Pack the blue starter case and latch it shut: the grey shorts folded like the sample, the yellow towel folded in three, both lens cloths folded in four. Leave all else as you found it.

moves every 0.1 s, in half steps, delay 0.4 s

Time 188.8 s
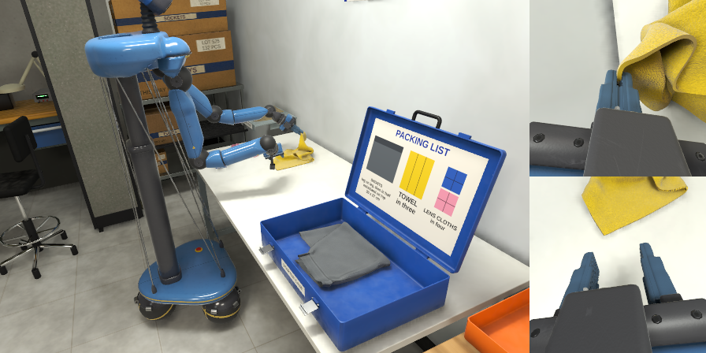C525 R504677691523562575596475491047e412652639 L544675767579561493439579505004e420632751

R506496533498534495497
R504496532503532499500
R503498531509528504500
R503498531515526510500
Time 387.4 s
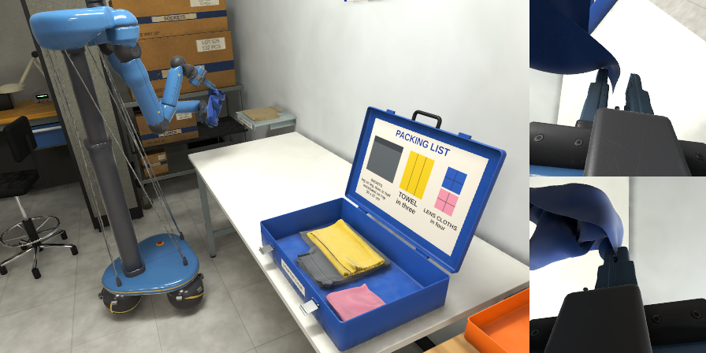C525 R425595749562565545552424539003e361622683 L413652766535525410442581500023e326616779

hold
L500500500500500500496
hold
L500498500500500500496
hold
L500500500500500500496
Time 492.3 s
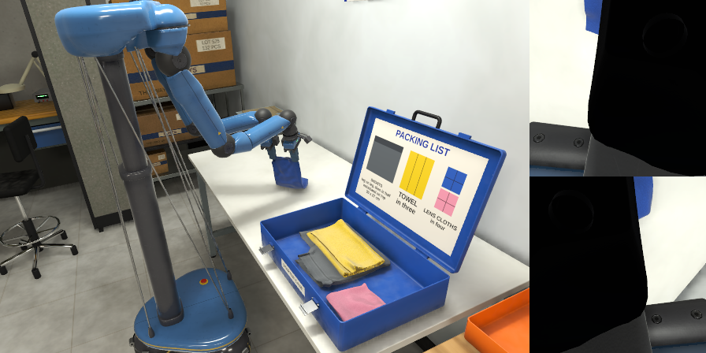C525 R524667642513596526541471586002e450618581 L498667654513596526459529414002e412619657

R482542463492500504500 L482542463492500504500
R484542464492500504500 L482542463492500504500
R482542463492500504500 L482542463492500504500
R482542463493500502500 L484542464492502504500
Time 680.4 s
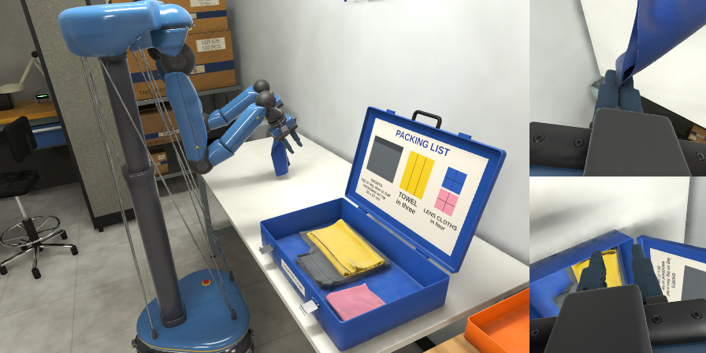C525 R522628588545587518581451533032e432624562 L510629697533578554412546487006e419618663

R497508490 L486528452492494503500
R499506491499500502500 L484528451490492503500
R499506491499500502500 L485530454490492503500
R498506493499500502500 L487532455492494503500
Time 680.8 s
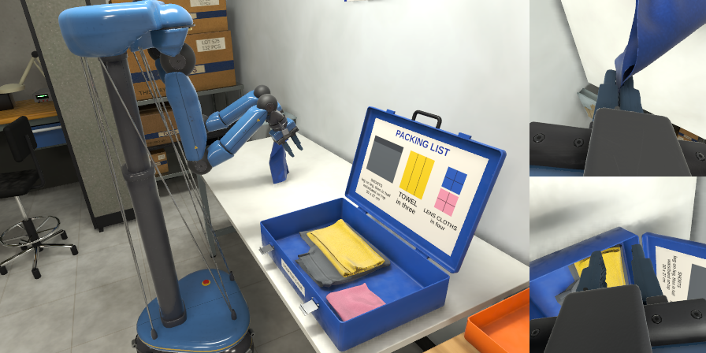C525 R522631584543589517582454534032e432624562 L508637687528582550411542481006e417619660

R498506493499500502500 L487534456490494503500
R501506492499500502500 L487534456490492503500
R500506494 L487536456490492503500
R498506493499500502500 L488536457490492503500
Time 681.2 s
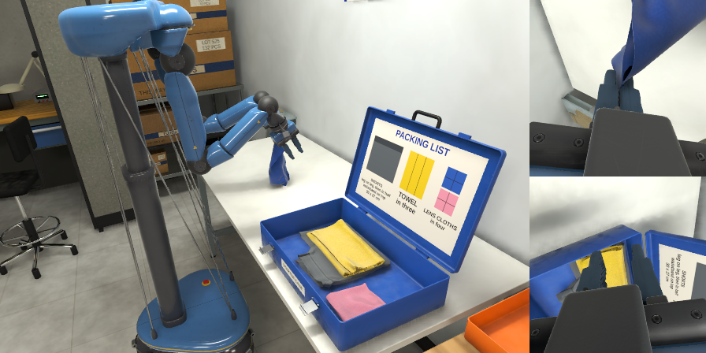C525 R522632583542589517583455534032e431624562 L504643676524585546412539474006e415619658

R498504493 L488538459490492503500
R500504494 L488538459489492502500
R500504496 L488540459489492502500
R500504496499500502500 L488540459490492503500
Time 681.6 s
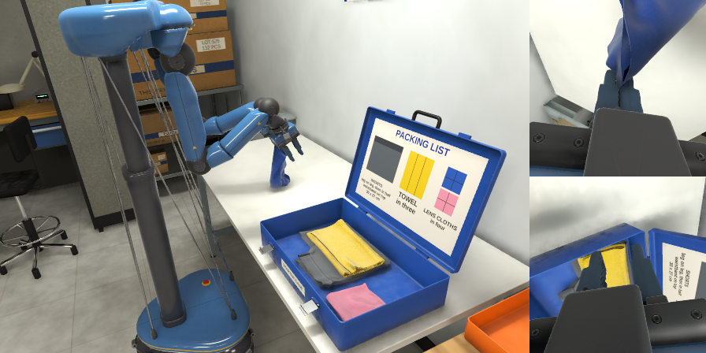C525 R522634581541590517583456534032e431624562 L502650667520588542413535467006e414620656

L487540461490492503500
R499500497 L490540460490492503500
L489540462490492503500
L489540462490492503500
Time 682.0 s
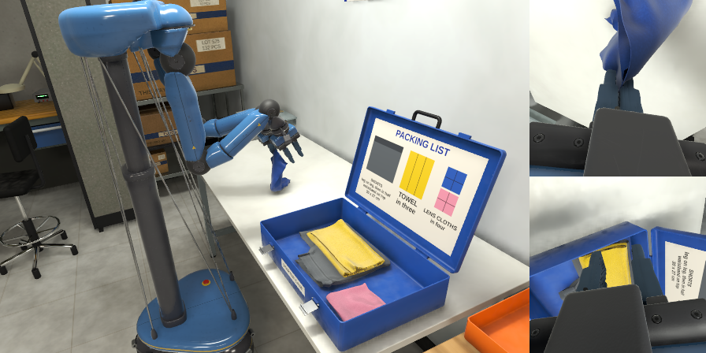C525 R522635580540590517583457534032e431624561 L499660657515592536415531458006e414620655

L489540462490492503500
L488540463490492503500
L488540463489494502500
L490542464489494500500
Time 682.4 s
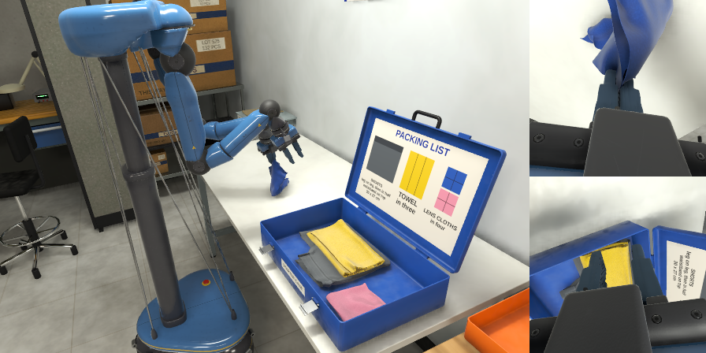C525 R522635579539591516584457534032e431624561 L497669649511595530417526451006e414620653

L490542464491492501500
L489542462490492503500
R500500500 L489542462490492503500
L488542463491492501500
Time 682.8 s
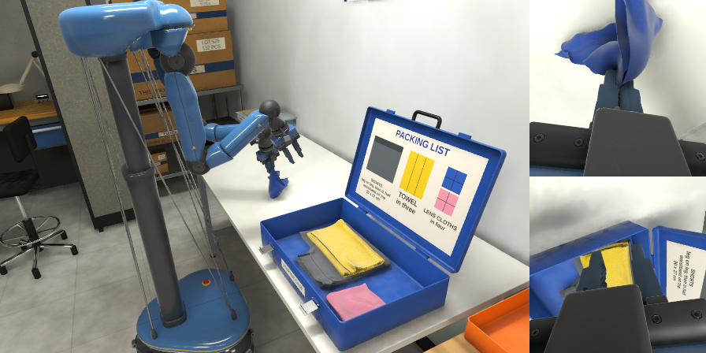C525 R522635579539591516584457534032e431624561 L495678641508597525419521445006e414619652

L490542464489492500500
L490542464489494502500
L491538469489496500500
L491532473492496499500
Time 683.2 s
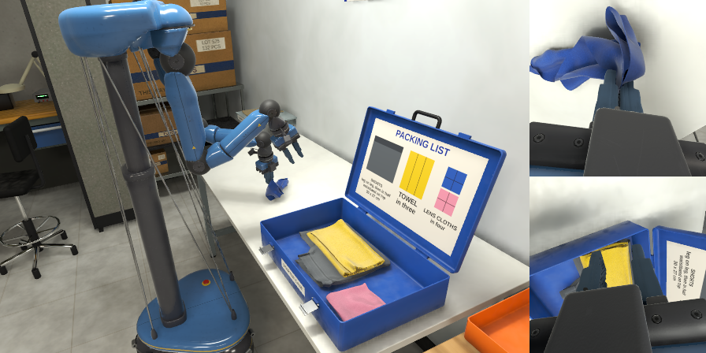C525 R522635579539590516584457534032e431624561 L492689632506598518423516438006e416619650

L493522480494496500500
L496512488496498500500
L500506496
hold
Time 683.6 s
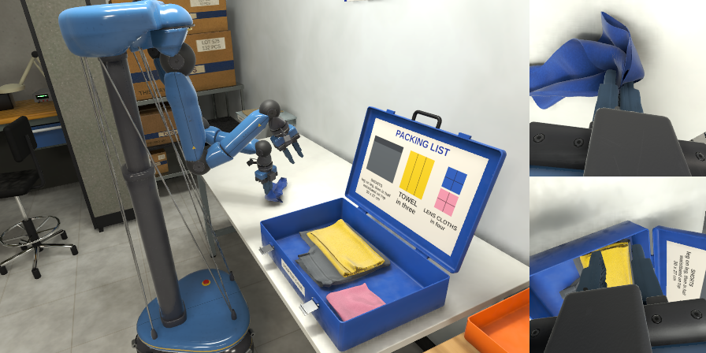C525 R522635579539591516584457534032e431624561 L490697625504599512425511434006e417618649

hold
hold
hold
hold
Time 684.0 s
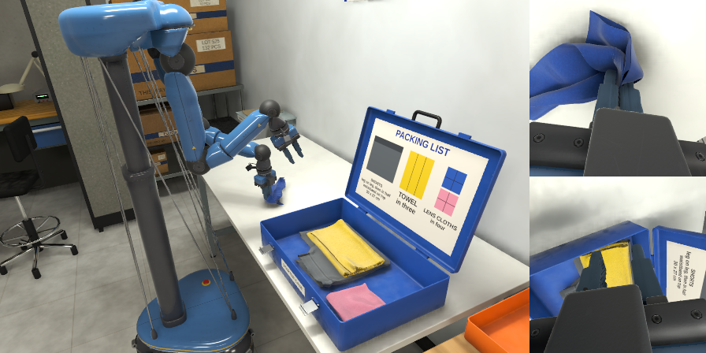C525 R522635579539590516584457534032e431624561 L490700622504600509426509433006e417618648

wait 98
L500502500
L500506500500500500519
L500506500
L500500500500500500530
R497504503499502502500 L498474499
R493508508500506504500 L497450501
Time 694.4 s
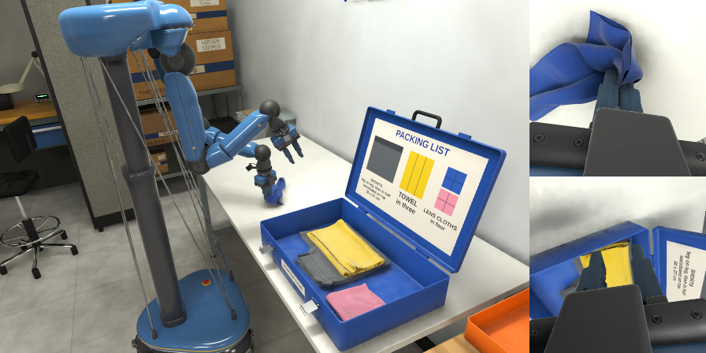C525 R522635579539590516584457534032e431624561 L490701622504600509426509433006e418618648

R487518517500510506500 L499442502500504500500
R483526523500512506500 L499444504499508502500
R479528526499514508500 L503458514499516502500
R480528524501516509500 L505472527499526502500
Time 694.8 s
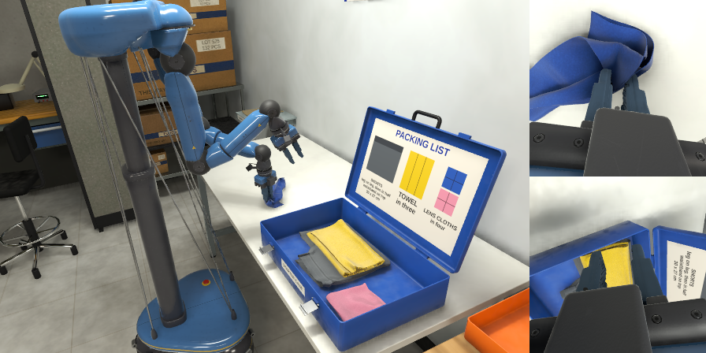C525 R521636580539591516584458534032e431624561 L490699622504600509426509433024e417618648

R481530527501516509500 L507480543499530502500
R479532528500516511500 L508484557499530502500
R479530528500518511500 L512486564499532504500
R478532530501518509500 L514488570499532504500
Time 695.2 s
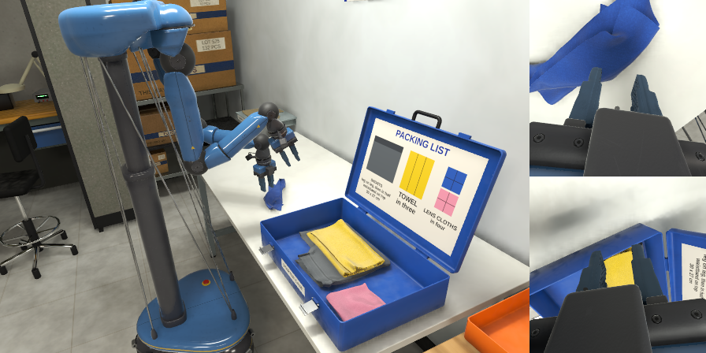C525 R517642585535593512590464525032e428624561 L490687624505600508420508440036e414619651

R478532530501516509500 L516490570499530502500
R476534529500516511500 L515492568499530502497
R476534529500516511500 L516494560499530502500
R477534532501516509500 L519496552501530503500
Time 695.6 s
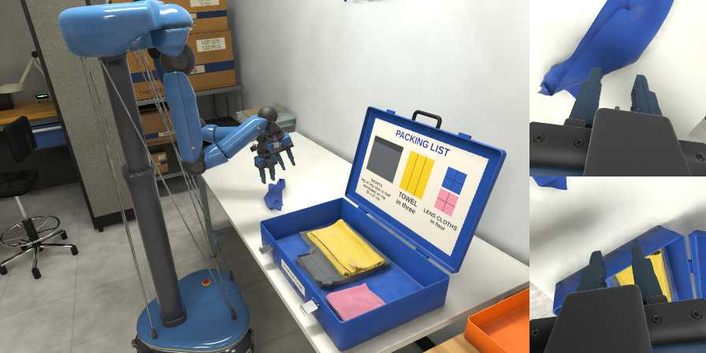C525 R513649591529595508595470512032e426624561 L492683637504600505408506461036e413620655

R477534532500518511500 L520498544501530503500
R475534531500520511500 L519500539499530502500
R475534533500520511500 L520500538499532502500
R475536533500518511500 L521500536499532502500
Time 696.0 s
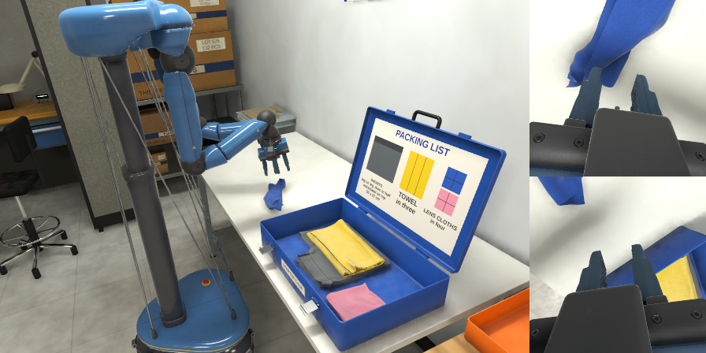C525 R508655597523597505597477501032e426624561 L495682650503600503402504481036e414620658

R475536533501518513500 L521500534500530500500
R474536535501520513500 L520504531499530502500
R473536537500520511500 L523504530499530502500
R472538534500520511500 L524504528499530502500
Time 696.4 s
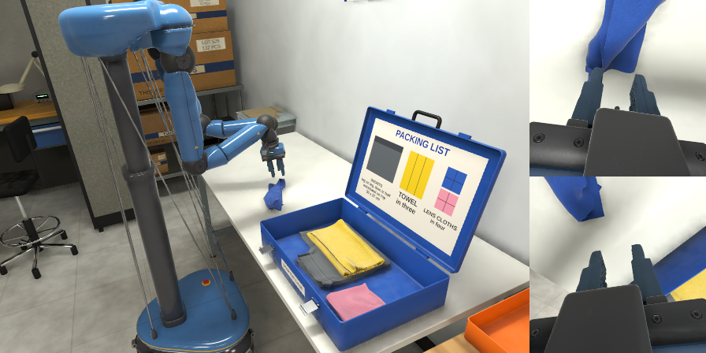C525 R502664605515599501598485485032e428624562 L500682660502600502400502508033e420618661

R475534531500518511500 L523506524499526502500
R479528528501514509500 L518506520499522502500
R483520521502510505500 L513504511500516500500
R489512511501506503500 L509502505500510500500
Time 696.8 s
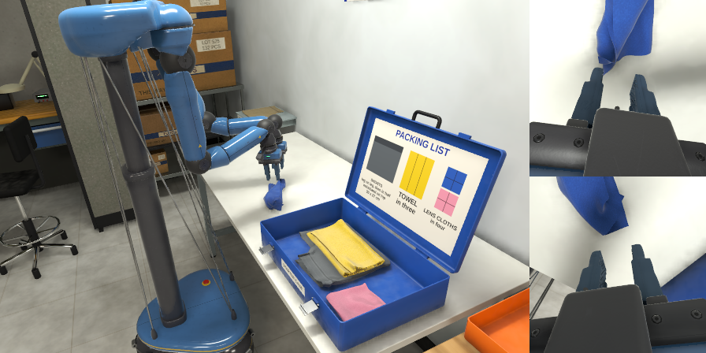C525 R497672612507600500596493472032e430624563 L504682667501600501404501528033e424616663

R496504505 L503502503
R499500502
hold
hold
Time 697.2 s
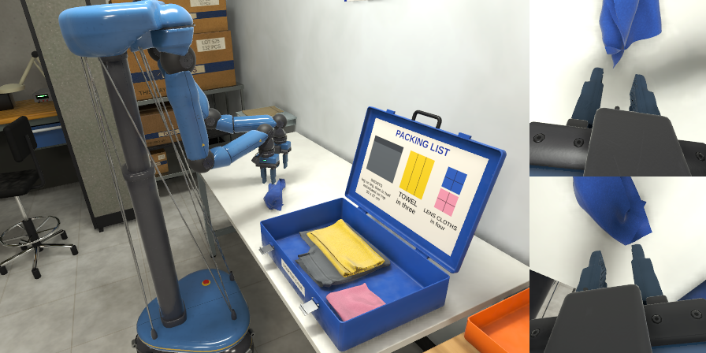C525 R492679618500600499592499461032e432624565 L509684671500600500411500545033e430613665

L500502500498500499497
L501508503499500497496
L504518506
L506528507501500496500
L506534507500500494496
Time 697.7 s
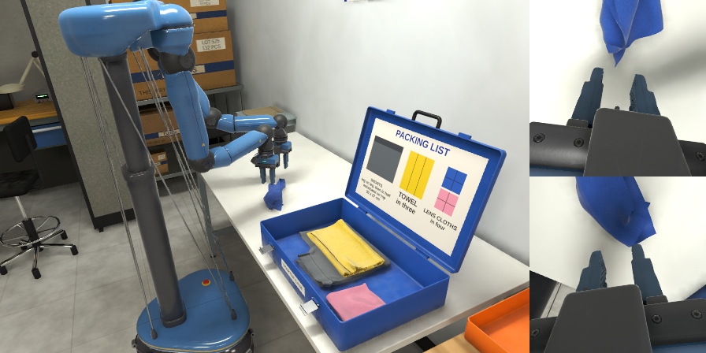C525 R491679619500600499592500461032e432624566 L509684671500600500411500546033e430613665

L503538508500500494500
L502538505500500496500
L504538501500500496500
L502540501
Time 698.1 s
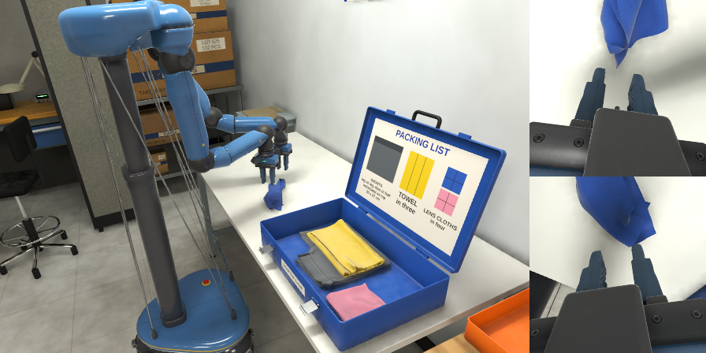C525 R491679618500600500592500461032e432624565 L510689673502600500411502546025e431613666

L500540500
L500534500
L500530500
L500520500
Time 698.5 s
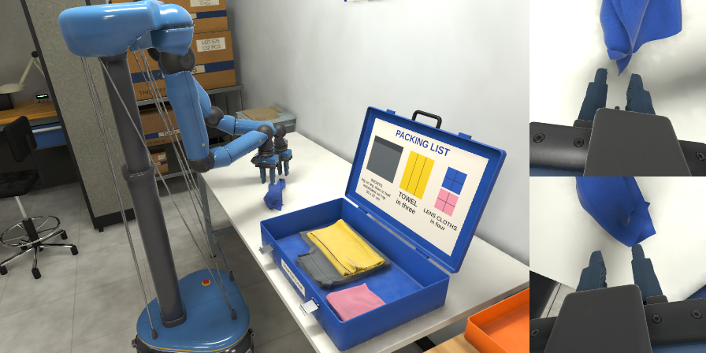C525 R491679619500600499592500461032e432624565 L511698674505600500411505546025e433611666

L498512499
hold
hold
hold
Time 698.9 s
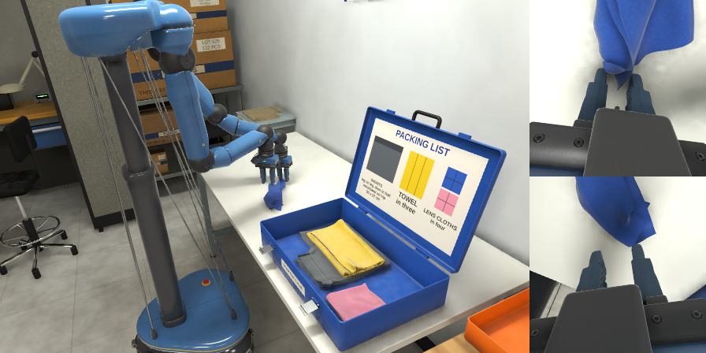C525 R492679618500600499592500461032e432624565 L511706674506600500411505546025e438609667

hold
L500500500500500500496
hold
L500500500500500500496
hold
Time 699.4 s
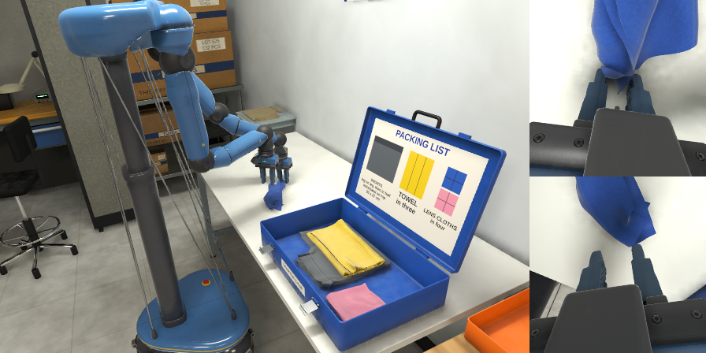C525 R491679618500600499592500461032e432624565 L510707674506600500411505546025e438608667

L500498500500500500496
hold
L500500500500500500496
L500500500500500500495
hold
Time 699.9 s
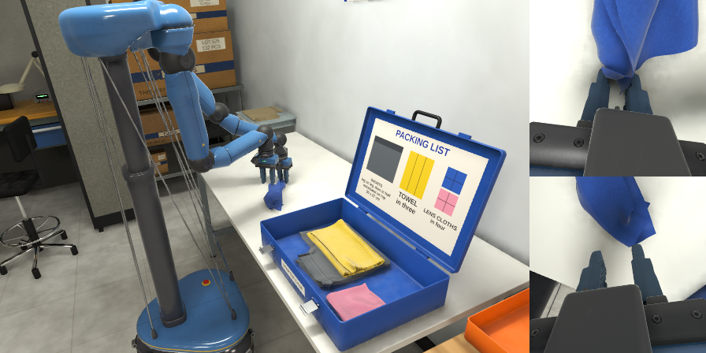C525 R492679618500600499592500461032e432624565 L510707674506600500411505546021e438608667

L500498500500500500496
hold
L500500500500500500497
hold
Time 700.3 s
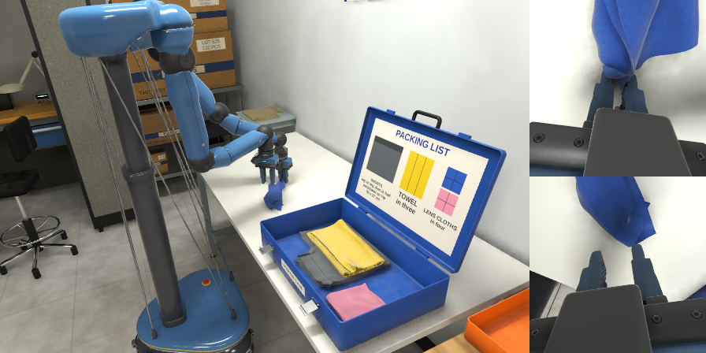C525 R492679618500600499592500461032e432624565 L511707674506600500411505546014e438608667

L500500500500500500506
hold
hold
hold
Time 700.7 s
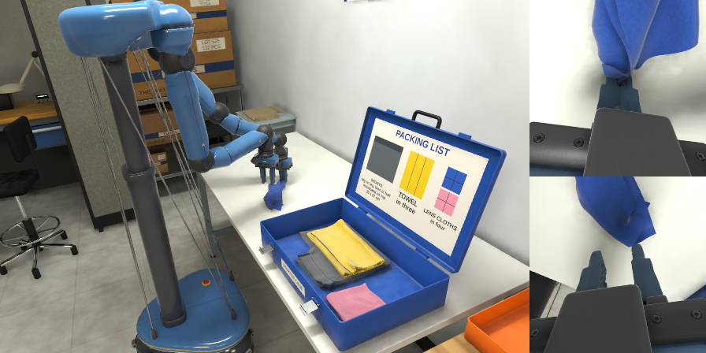C525 R491679618500600499592500461032e432624565 L511707674506600500411505546004e438608667

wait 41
L500498500500500500497
hold
hold
hold
L498500499500500500505
hold
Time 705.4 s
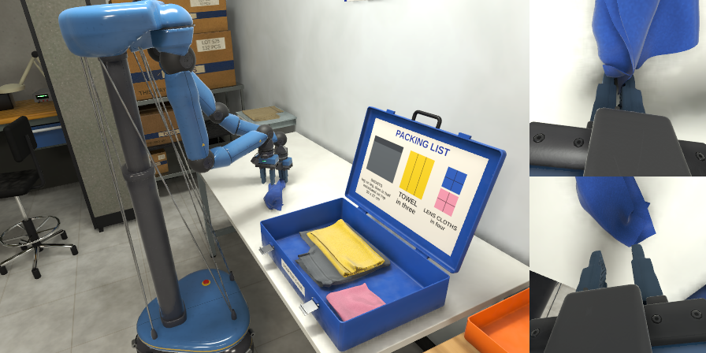C525 R492679618500600499592500461032e432624565 L511707674506600500411505546009e438608667

L500500500500502500497
hold
hold
L500500500500498500505
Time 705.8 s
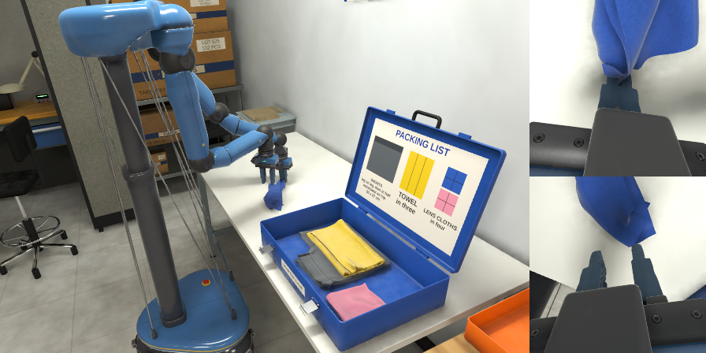C525 R492679618500600499592500461032e432624565 L510707674506600500411505546002e438608667

L500500500500498500505
hold
hold
hold
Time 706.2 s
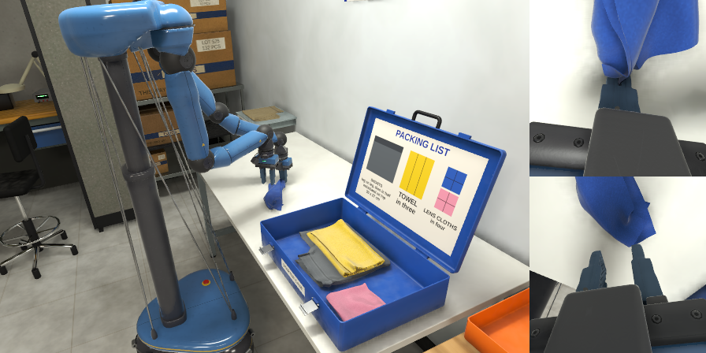C525 R492679618500600499592500461032e432624565 L511707674505600500411505546002e438608667

hold
hold
hold
hold
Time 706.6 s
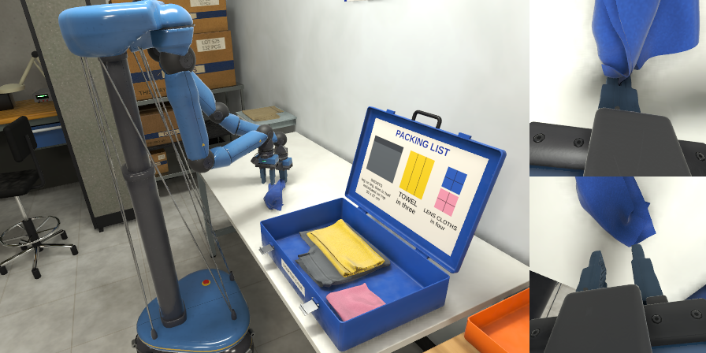C525 R492679618500600499592500461032e432624565 L511707674505600500411505546002e439608667

R499500497502500501500 L498492499501500498500
R500500496504500500500 L498484499
R500500494508500497500 L497474497501502496500
R499502491510500495500 L495462496502502494500
R499502487513500494500 L491452496503500493500
R499502485513500494500 L491444496503500493500
R501502487513500494500 L489444496502500490500
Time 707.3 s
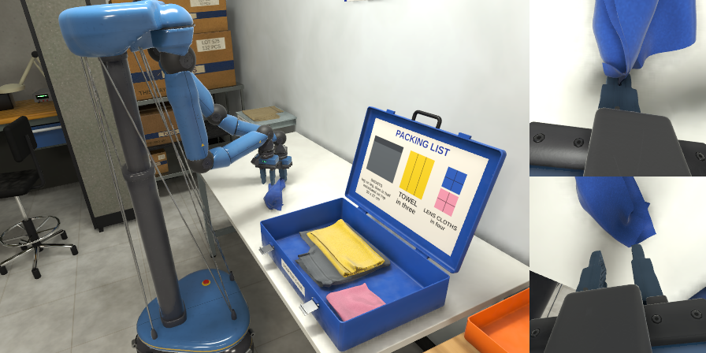C525 R492679618500600502592500461032e431624565 L511704674507600500411506546002e436610666

R501502487514500492500 L491444496502500490500
R501502485513500494500 L491444496503500493500
R501502485513500494500 L489444494504500491500
R501502485513502494500 L488446491502498490500
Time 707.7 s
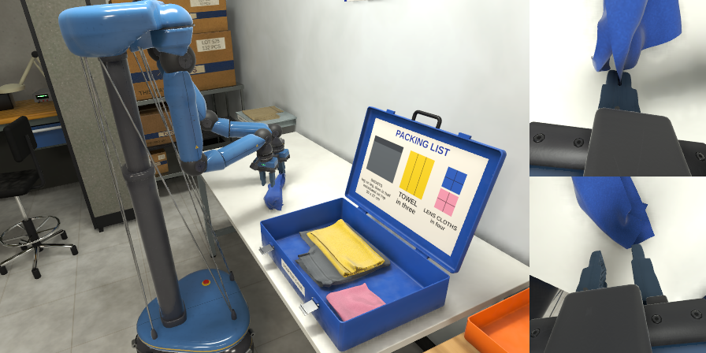C525 R492680615504599511592500461032e426624560 L509693673513599502412510547002e425616665

R501502487513502494500 L489446489502500490500
R501502487511500493500 L490444488502500490500
R501504485511500493500 L488446487502500490500
R502502488513500494500 L488446487502500490500
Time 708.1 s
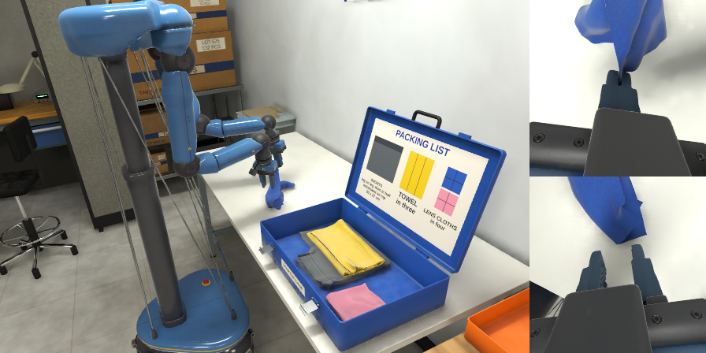C525 R492680612509597523592501460032e419623556 L506679671521598504413517547002e414620663

R501502487512500496500 L490446488502500490500
R501502487510500495500 L488446487504500491500
R500504489511500493500 L489446485504500491500
R502504490511500493500 L489446485501500492500
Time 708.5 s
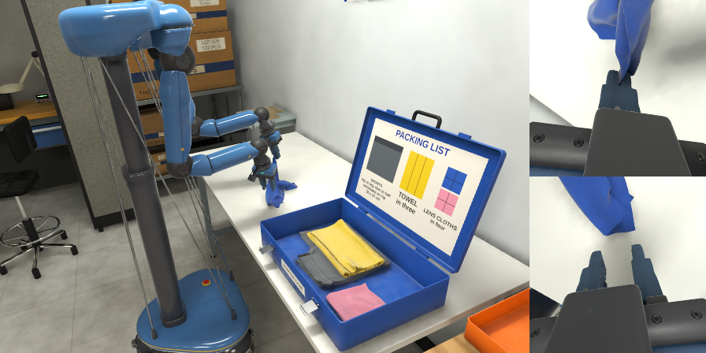C525 R492681609513594532592500460032e413622554 L504667668529595506415523547002e407622662

R502502490510500495500 L490446486501500492500
R500502489510502495500 L490446486501500492500
R501502492510502495500 L489446485501500492500
R501502492510500495500 L489446485503500493500
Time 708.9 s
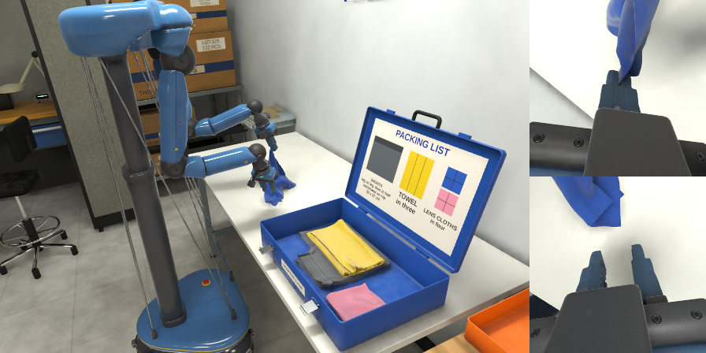C525 R493682606517590540592500460032e408622554 L501655665536593508417528548002e403622661

R499502491510500495500 L489448483503500493500
R498502493510500495500 L491452484500500494500
R500502494508500497500 L492458486500500494500
R501502496505500498500 L495470490
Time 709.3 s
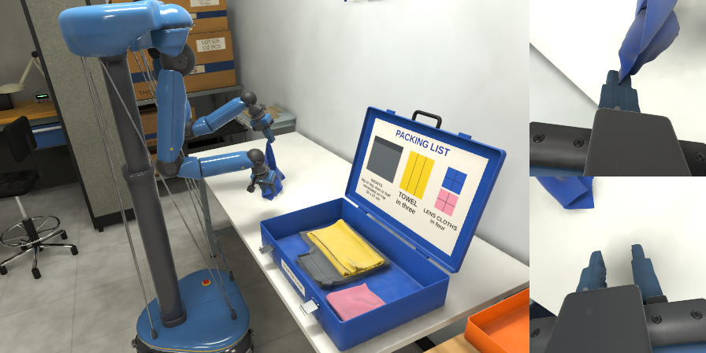C525 R493682604520586547592500460032e405621555 L499643662542590509419532548002e401623661

L496484494501500498500
L499492497
hold
R498500499
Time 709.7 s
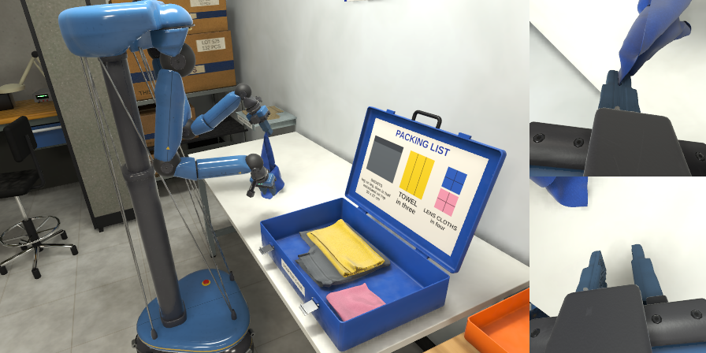C525 R493683603523582552592500460032e403620556 L497634659546588510420536548002e402623660

hold
hold
hold
hold
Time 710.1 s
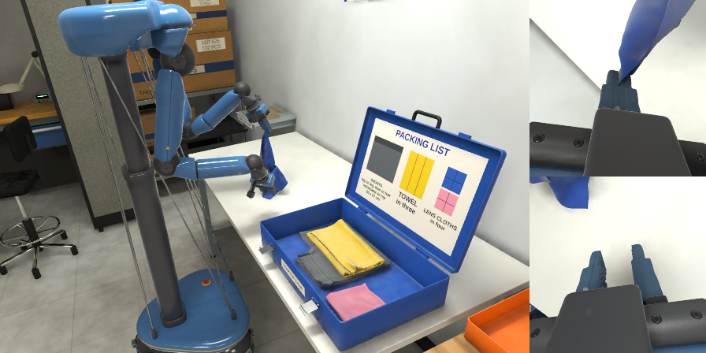C525 R493683603523582552592500460032e403620556 L497633658546588510420536548002e402623660

hold
hold
hold
hold
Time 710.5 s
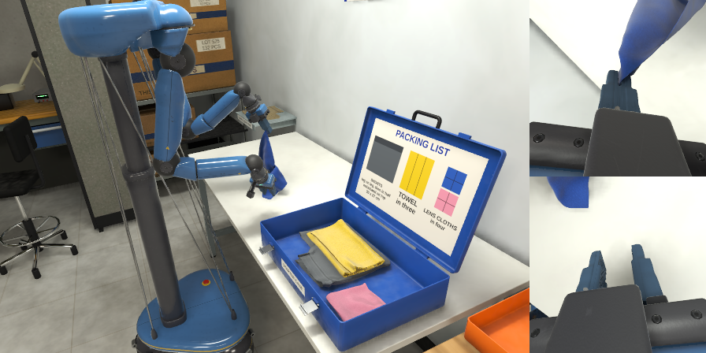C525 R493683603523582552592500460032e402620556 L497633658546588510420536548002e402623660

hold
hold
hold
hold
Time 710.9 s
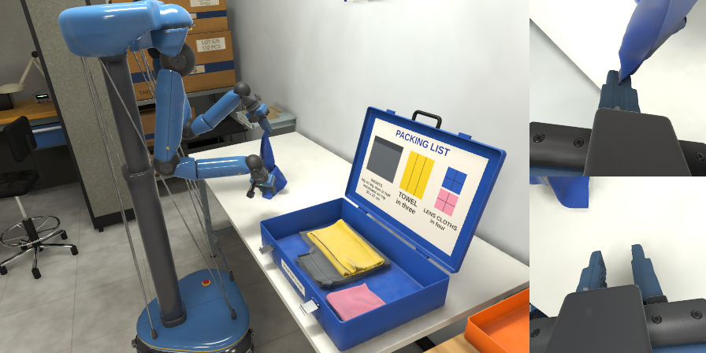C525 R493683603523582552592500460032e402620556 L497633658546588510420536548002e402623660

hold
hold
hold
hold
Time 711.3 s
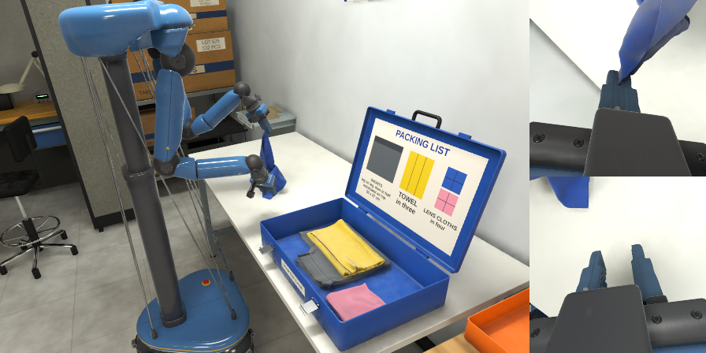C525 R493683603523582552592500460032e402620556 L497633658546588510420536548002e402623660

hold
hold
hold
hold
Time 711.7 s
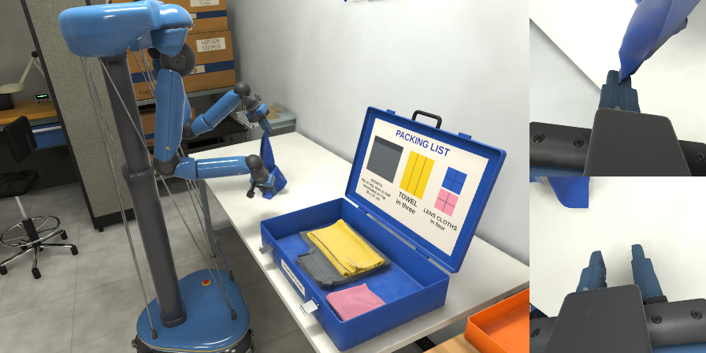C525 R493683603523582552592500460032e402620556 L497633658546588510420536548002e402623660

hold
hold
hold
hold
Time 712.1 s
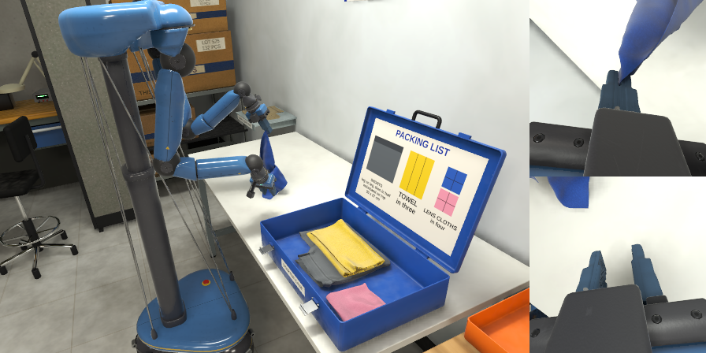C525 R493683603523582552592500460032e402620556 L497633658546588510420536548002e402623660

hold
hold
hold
hold
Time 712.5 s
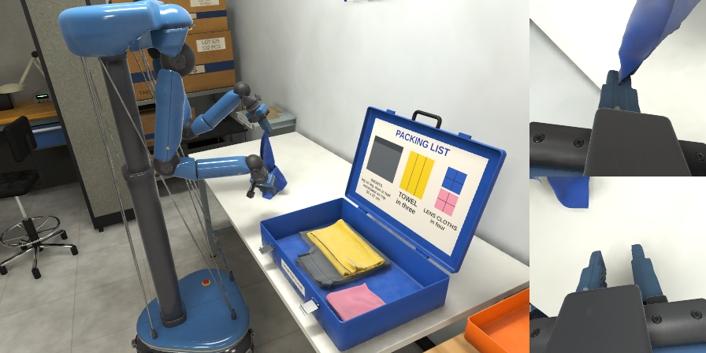C525 R493683603523582552592500460032e402620556 L497633658546588510420536548002e402623660

hold
hold
hold
hold
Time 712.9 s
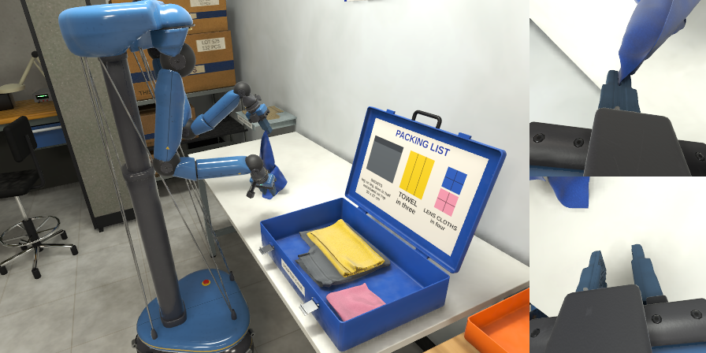C525 R493683603523582552592500460032e402620556 L497633658546588510420536548002e402623660

hold
R502496505502496501500
R506494513506494502500
R510490523507490505500
R515486534508482507500
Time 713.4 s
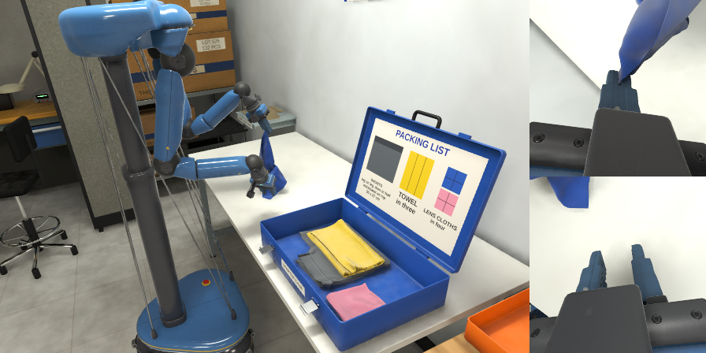C525 R493683603523582552592500460032e402620556 L497633658546588510420536548002e402623660

R516484542511478511500
R515484546511476511500
R510486547511476511500
R506490547513476511500
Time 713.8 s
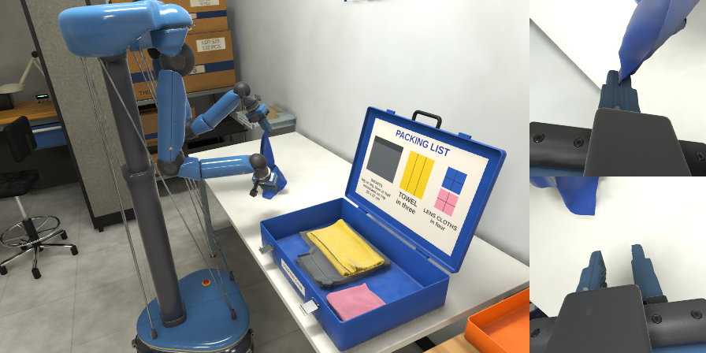C525 R494681607517581557594504466032e406621557 L496633658546588510420536548002e402623660

R500492545513474511500
R496492544513474511497
R491494541513476511500
R486496542514476509497
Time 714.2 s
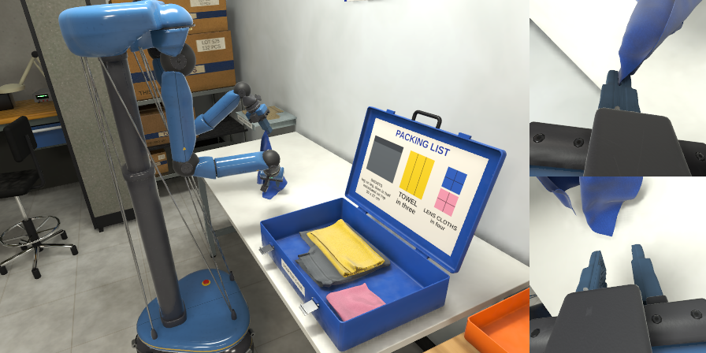C525 R497678618497575566598516487032e422624560 L497633658546588510420536548002e402623660

R483504540514476509497
R479514539511478511500
R479524537510480508500
R482528532508482507500
